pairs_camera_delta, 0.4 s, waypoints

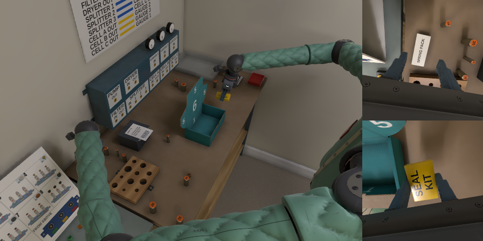R 226 -135 1484, -18 68 71, 30 -65 70, 49. L -372 177 1154, -16 65 75, 57 -56 60, 60. Camera 1034, 1 -73 -69

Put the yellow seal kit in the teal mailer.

R: position x=-67 y=+69 z=-67 rotation rx=-0.4 ry=+6.7 rz=+6.1 grip=-3 | L: position x=+0 y=+0 z=-1
